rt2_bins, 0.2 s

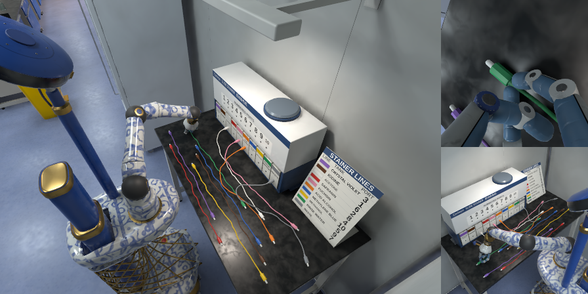R 471 443 856, -2 50 -86, 5 -86 -50, 14, tips 0 28 100, 8 1 144, -9 1 144. Base. Camera 114 -739 1892, 31 64 -70, 88 -47 -3

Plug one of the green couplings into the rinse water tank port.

0 130 121 144 128 128 119 235 128 128 128 128 128 128 128 128 128 128 128 128
